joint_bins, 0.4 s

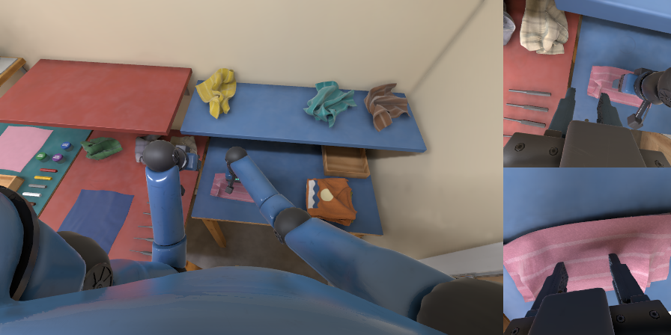R joints -37 32 50 0 -82 39, 504 105 824, 0 0 -100, -4 -100 0, 61. L joints 7 -2 137 3 -107 -5, 456 249 1051, 46 0 -89, 1 -100 0, 34. Torso joints 753. Base. Camera 98 7 1664, 51 6 -86, 11 -99 0

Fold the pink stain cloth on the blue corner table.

128 130 120 128 134 128 165 128 128 128 128 128 128 92 128 128 128 128
